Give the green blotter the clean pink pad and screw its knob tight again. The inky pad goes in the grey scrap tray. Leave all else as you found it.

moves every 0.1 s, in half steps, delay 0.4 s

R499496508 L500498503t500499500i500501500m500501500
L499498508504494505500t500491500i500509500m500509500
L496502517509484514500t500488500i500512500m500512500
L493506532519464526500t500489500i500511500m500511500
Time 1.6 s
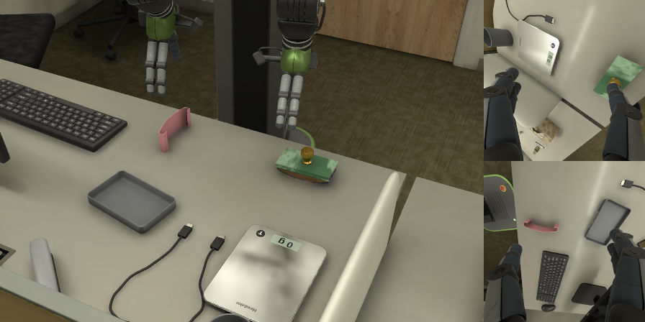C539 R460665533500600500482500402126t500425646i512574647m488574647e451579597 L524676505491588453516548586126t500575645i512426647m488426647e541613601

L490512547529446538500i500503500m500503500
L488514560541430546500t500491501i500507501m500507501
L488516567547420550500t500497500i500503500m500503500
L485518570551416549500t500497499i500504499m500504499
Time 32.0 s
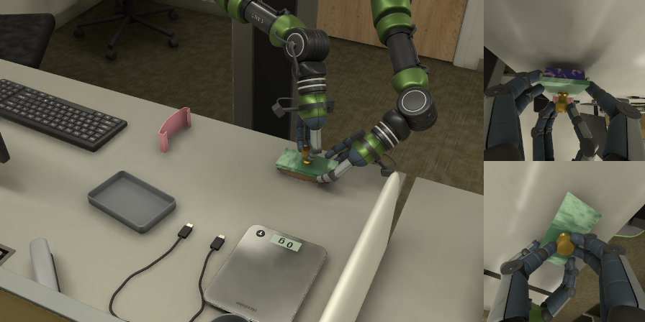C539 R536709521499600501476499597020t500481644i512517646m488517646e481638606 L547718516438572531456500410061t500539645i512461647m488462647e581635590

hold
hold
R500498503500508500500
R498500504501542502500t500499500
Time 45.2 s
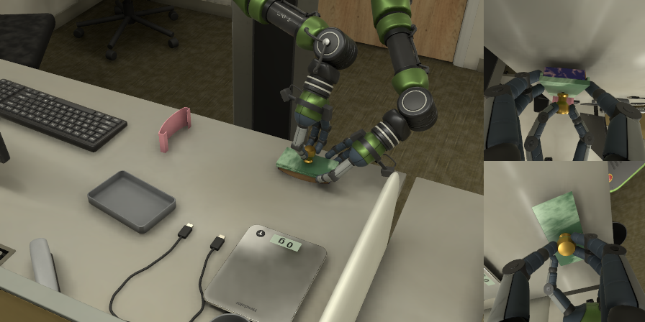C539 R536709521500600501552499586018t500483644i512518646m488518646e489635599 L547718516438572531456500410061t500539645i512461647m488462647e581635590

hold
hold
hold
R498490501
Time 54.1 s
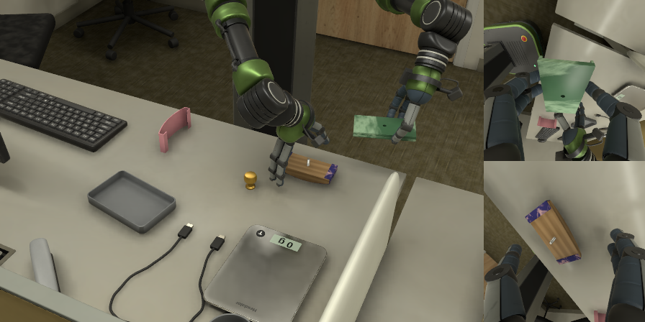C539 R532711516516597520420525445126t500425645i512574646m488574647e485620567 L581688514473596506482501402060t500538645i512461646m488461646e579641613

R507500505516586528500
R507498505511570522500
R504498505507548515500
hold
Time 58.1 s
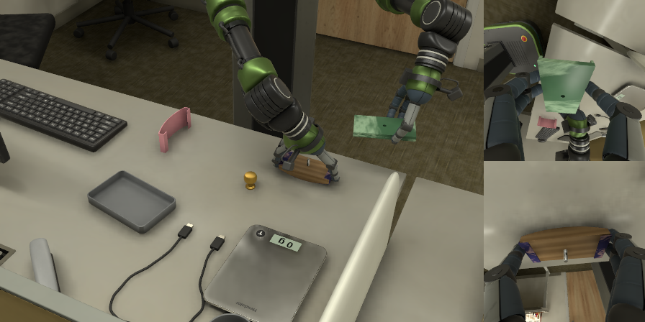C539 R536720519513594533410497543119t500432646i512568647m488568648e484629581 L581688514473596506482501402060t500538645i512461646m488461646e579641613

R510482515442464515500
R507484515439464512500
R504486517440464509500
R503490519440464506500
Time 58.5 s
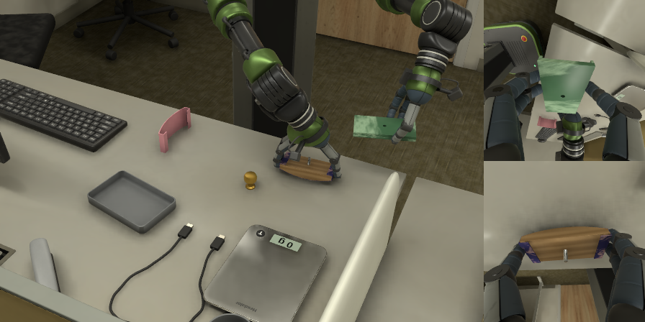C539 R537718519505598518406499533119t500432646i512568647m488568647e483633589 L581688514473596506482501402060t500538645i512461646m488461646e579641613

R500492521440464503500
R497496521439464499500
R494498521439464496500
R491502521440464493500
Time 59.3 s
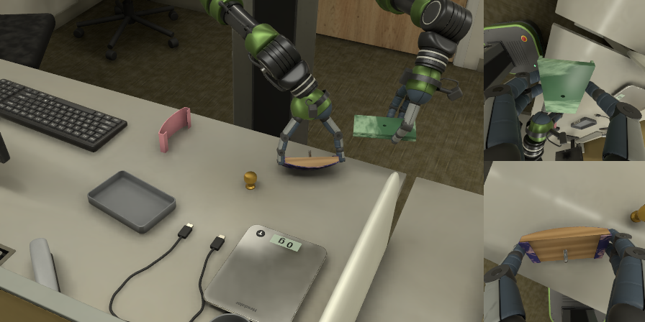C539 R538715523504588452400500493119t500432646i512568647m488568647e472641617 L581688514473596506482501402060t500538645i512461646m488461646e580641612

R478514511448468481500
R480514507452472480500
R480512504456476482500
R486508499469484484500
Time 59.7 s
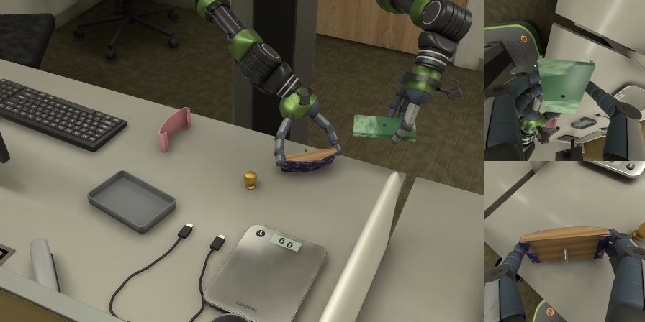C539 R537715526523564427405501470119t500432646i512568647m488568648e465641627 L581688514473596506482501402060t500538645i512461646m488461646e580640612

R492502499482490491500
hold
hold
hold
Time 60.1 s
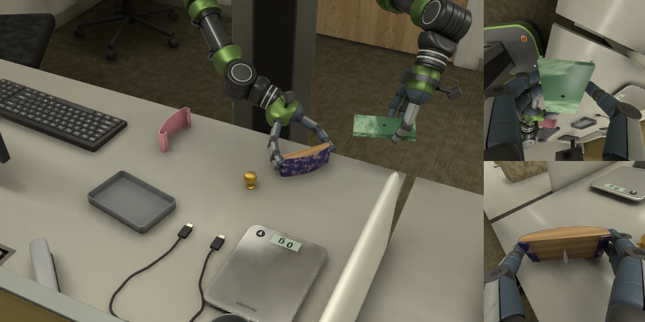C539 R534717527541541418411500455119t500432646i512568647m488568648e466641626 L581688514473596506482501402060t500538645i512461646m488461646e580641612

hold
hold
hold
R500500500
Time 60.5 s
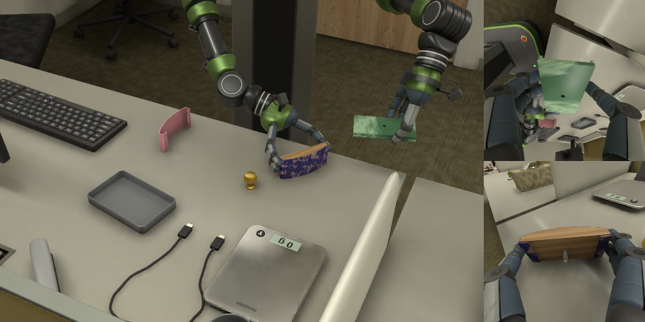C539 R533717527545535418412500452119t500432646i512568647m488568648e466641625 L581688514473596506482501402060t500538645i512461646m488461646e580641612

R499500498
hold
hold
R498500501498500501500
hold
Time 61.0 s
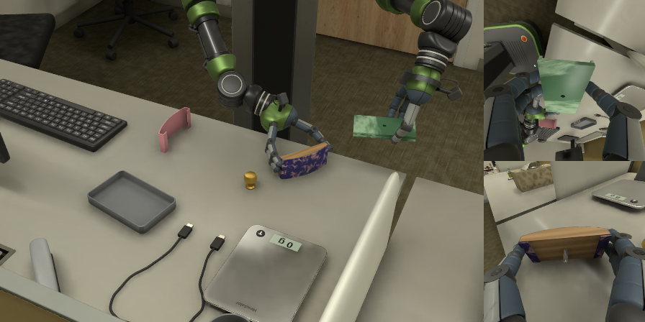C539 R533717527545535418412500452119t500432646i512568647m488568648e466641625 L581688514473596506482501402060t500538645i512461646m488461646e580641612

hold
R500498503t500511502m500494501
R500496503t500509502i500492502m500495501
R500488503t500507502i500493502m500496501
R501482502t500506502i500494502m500497501
R500472500t500505502
R500466500m500497501
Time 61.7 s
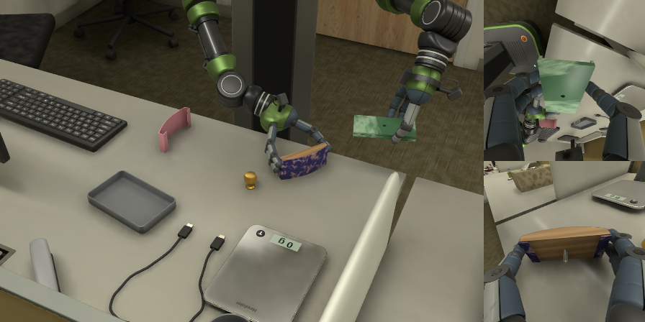C539 R533717527545535418412500452119t500432646i512568647m488568647e466641625 L581688514473596506482501402060t500538645i512461646m488461646e580641612

R498460501t500504501m500497501
R500452503i500494502m500498501
R500446503i500495501
R500444503
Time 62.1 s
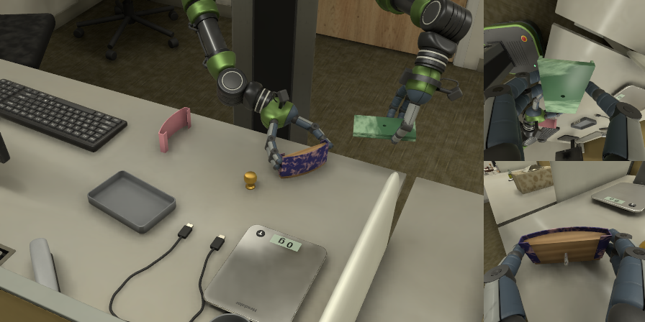C539 R533713527545535418412500452121t500431646i512569647m488569647e465641627 L581688514473596506482501402060t500538645i512461646m488461646e580641612

R498448501
R498458501
R498472501t500504501
hold
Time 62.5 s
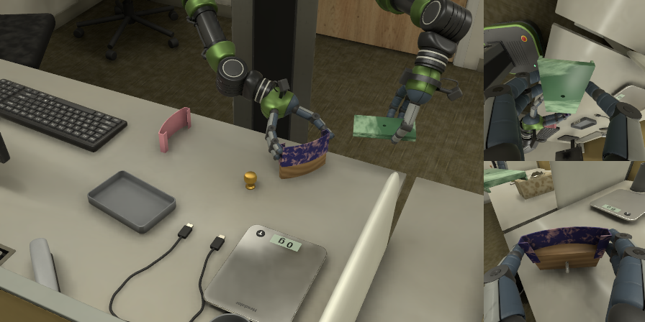C539 R533706527544535418412500452121t500431646i512569647m488569647e464641631 L581688514473596506482501402060t500538645i512461646m488461646e580641612

Rm500498500
hold
hold
R482498494504492502500t500508502i500492502m500495501
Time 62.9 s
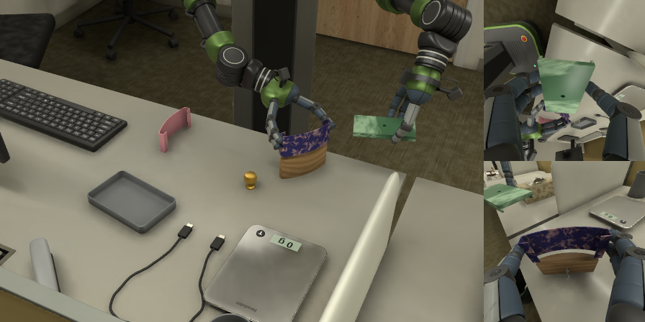C539 R533700527544535418412500452121t500431646i512569647m488569647e462641634 L581688514473596506482501402060t500538645i512461646m488461646e580641612

R460498487511484507500t500513503i500488503m500492502
R422496472517470514500m500491502
R393498462522456523500t500514503i500487503m500491502
R376496455525444536500t500513503m500491502
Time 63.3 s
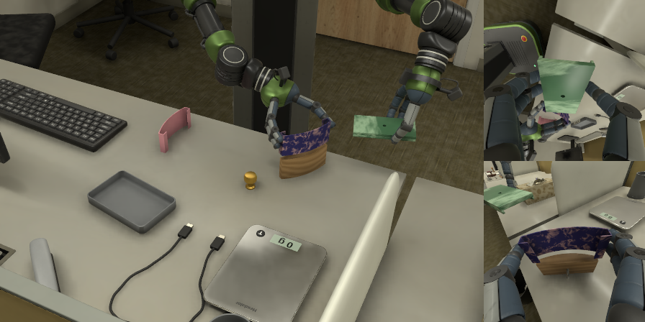C539 R533700527545535418412500452121t500431646i512569647m488569647e462641635 L581688514473596506482501402060t500538645i512461646m488461646e580641612

R372496453525436549500
R378492454523430562500
R385490456517428567500
R393488459504432573500 L500498503
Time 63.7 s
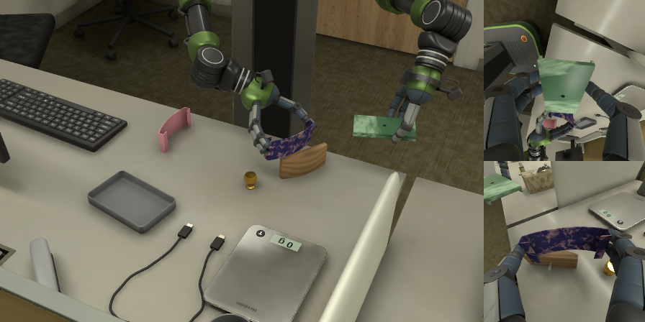C539 R519700522557548433425497434119t500432646i512568647m488568647e466641627 L581688514473596506482501402060t500538645i512461646m488461646e580641612

R401488463487434578500
R409490469471428584500
R414492473462416589500
R417496473468402589500
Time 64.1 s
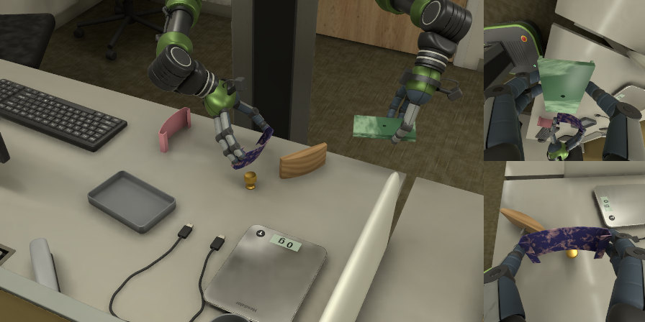C539 R502699516558571459455486412119t500432646i512568647m488568647e466640611 L581688514473596506482501402060t500538645i512461646m488461646e580641612

R417498473481396589500
R412502470500402584500
R405510470510412580500
R396518472506422573500
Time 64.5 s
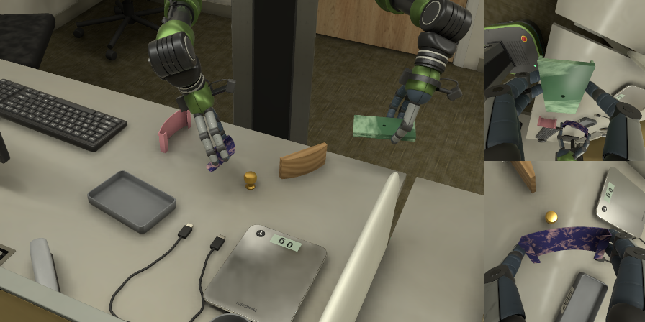C539 R485699510532589467514461409118t500432646i512568647m488568647e467638599 L581688514473596506482501402060t500538645i512461646m488461646e579641613

R391524476497426565500
R394530479490436550500
R401534481488448536500
R411538481488460523500
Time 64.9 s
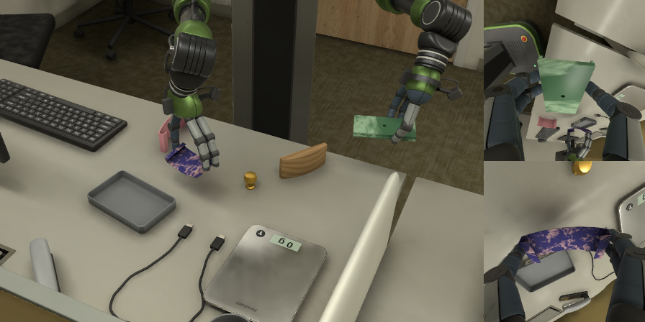C539 R471700506508597477566478428118t500432646i512568647m488568647e469636593 L581688514473596506482501402060t500538645i512461646m488461646e580641613

R419540482490470513500
R435534484492478509500
R451526489494486505500
R474514493495492504500
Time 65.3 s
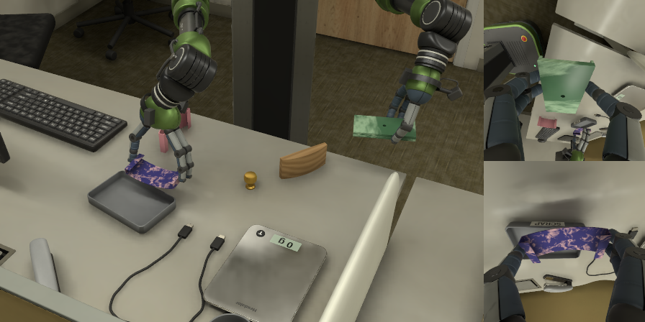C539 R453705502490596473589496455118t500432646i512568647m488568647e469636594 L581688514473596506482501402060t500538645i512461646m488461646e579641613

hold
R497500503
hold
Lt500483498i500516497m500515497
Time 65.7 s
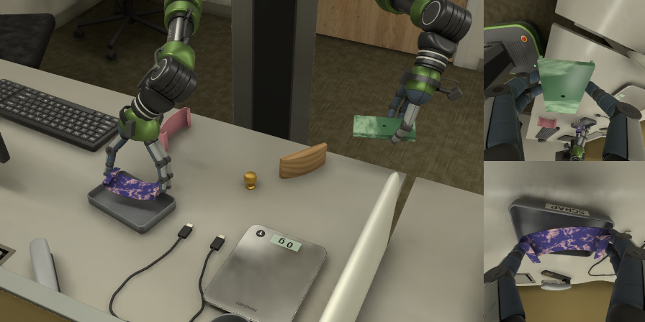C539 R442711499489594468594499466118t500432646i512568647m488568647e466637595 L581688514473596506482501402060t500538645i512461646m488461646e580641613

hold
R500504497502500499500
R501514492504502499500
R500524487
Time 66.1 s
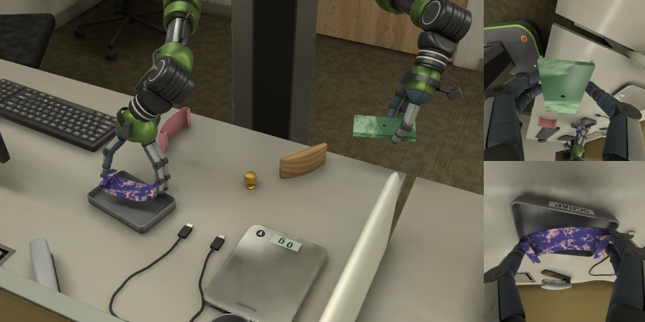C539 R442711499489594467594500467118t500432646i512568647m488568647e466637596 L581688514473596506482501402060t500538645i512461646m488461646e580641613

R501534489504502499500
R500532494
R500528500
R500516500t500506502i500494502m500495502
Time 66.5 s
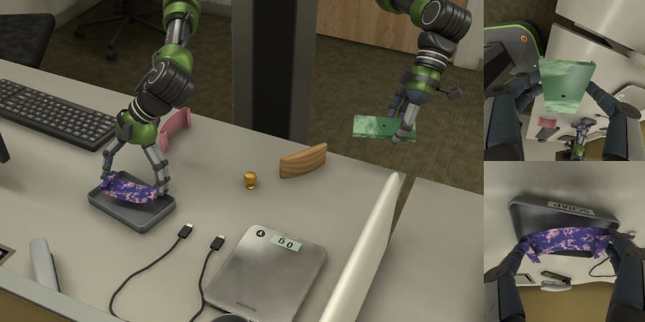C539 R442712498489594468594500467118t500432646i512568647m488568647e466636594 L581688514473596506482501402060t500539645i512462646m488462646e579641613

R500508503t500501500i500500501m500500501
Rt500499500i500502500m500502500
Rt500497500i500502500m500502500
Rt500496500i500503500m500503500
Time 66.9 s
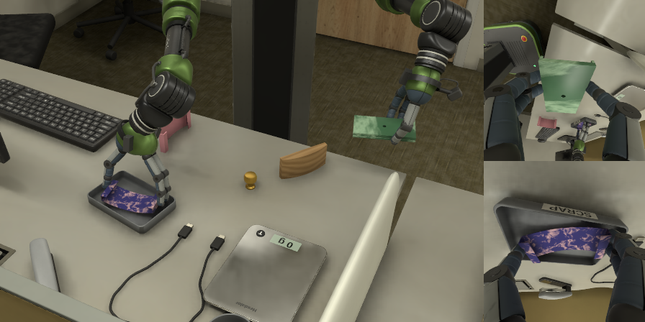C539 R442718497489595470594500466119t500432646i512568647m488568647e466634589 L581688514473596506482501402060t500539645i512462646m488462646e579641613

Rt500495500i500503500m500503500
hold
hold
hold
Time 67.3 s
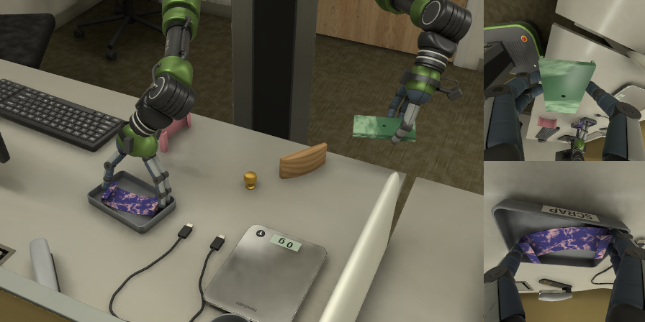C539 R442718497489595470594500466125t500429645i512571647m488571647e466634589 L581688514473596506482501402060t500539645i512462646m488462646e579641613

hold
R500490503
R500478503
R500458503
R501442504501500502500
R507438512508492509500
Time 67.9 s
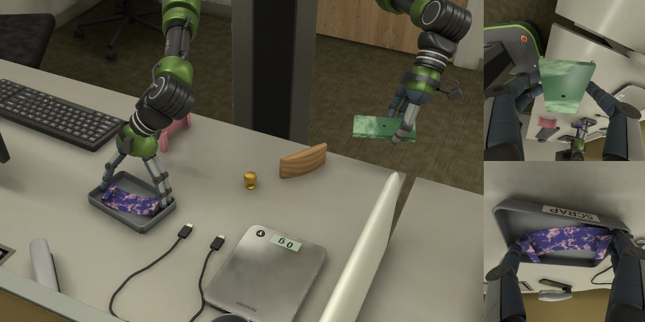C539 R442718497489595470594500466126t500425645i512574647m488574647e466634589 L581688514473596506482501402060t500539645i512462646m488462646e579641613

R516444523517482520500
R528460542532466536500
R538474557543454548500
R547484568553446554500
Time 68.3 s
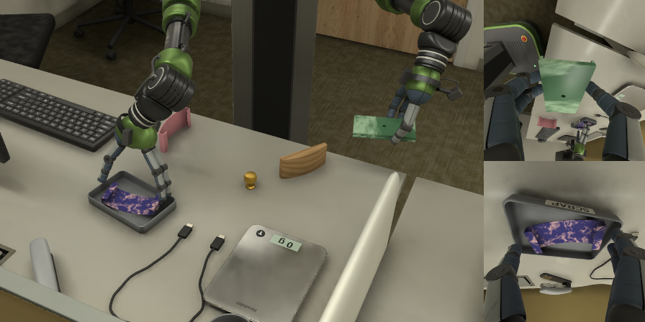C539 R442712497489595470594500466126t500425645i512574647m488574647e466635591 L581688514473596506482501402060t500539645i512462646m488462646e580641613

R550488573562444555500
R550490575568444553500
R549490574572446549500
R549490574576448544500
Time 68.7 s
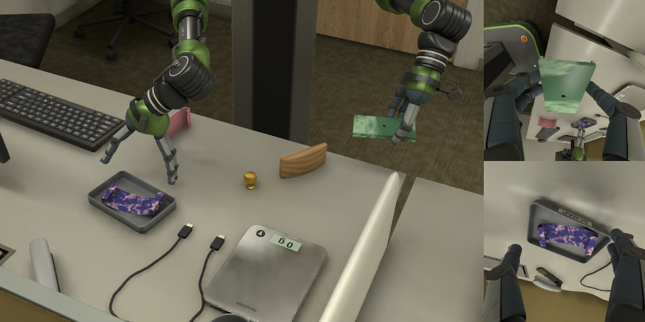C539 R446706504475595483596523487126t500425645i512574647m488574647e469636594 L581688514473596506482501402060t500539645i512462646m488462646e579641613

R547492575577450539500
R546498579579456535500
R542506585581460531500
R537518591580466527500
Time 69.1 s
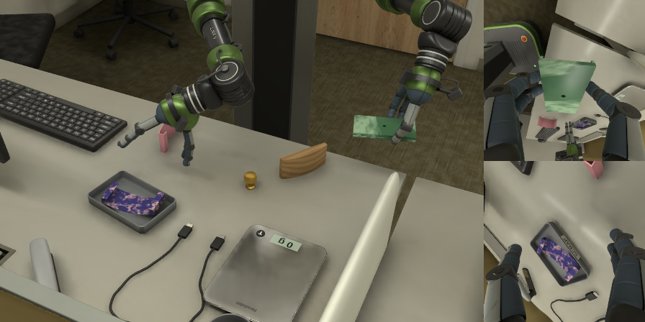C539 R454704517449586506583547530126t500425645i512574647m488574647e474637597 L581688514473596506482501402060t500539645i512462646m488462646e579641613

R534526597577470524500
R532534601574476519500
R530536598569480517500
R523530583558486514500
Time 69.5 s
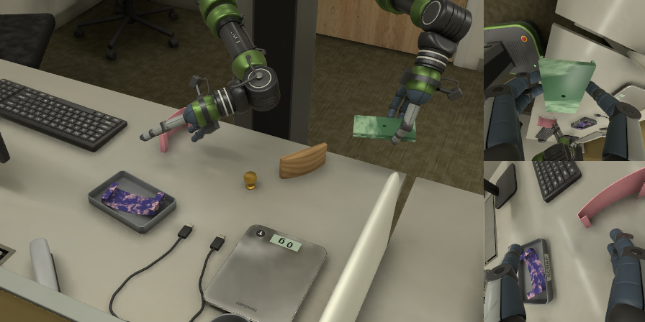C539 R461703530429566525561539569126t500425645i512574647m488574647e478637599 L581688514473596506482501402060t500539645i512462646m488462646e580641613

R516522562545492510500
R510512536525496505500
hold
hold
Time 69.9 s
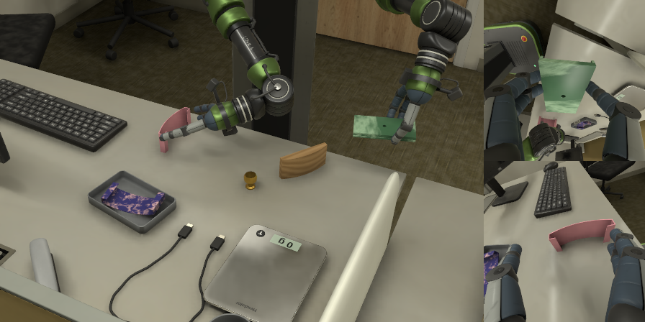C539 R466708546418543537546512588126t500425645i512574647m488574647e481637601 L581688514473596506482501402060t500539645i512462646m488462646e580641613

hold
hold
R491506505
R482514507
